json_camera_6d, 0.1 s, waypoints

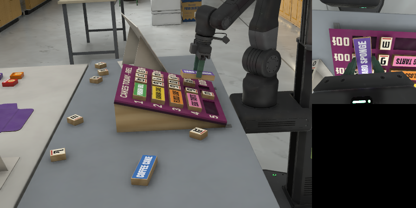R 165 -126 1641, -14 92 38, 13 40 -91, 45. Base. Camera 1424, -5 -93 -38
{"arm": {"position": [0.165, -0.126, 1.641], "rotation": [0.982, 0.074, 0.173, 0.130, 0.396, -0.909], "gripper": 0.045}, "base": [0.000, 0.000, 0.000]}

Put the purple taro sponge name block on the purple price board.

{"arm": {"position": [0.176, -0.112, 1.605], "rotation": [0.864, -0.058, 0.500, 0.478, 0.400, -0.782], "gripper": 0.034}, "base": [0.000, 0.001, 0.000]}
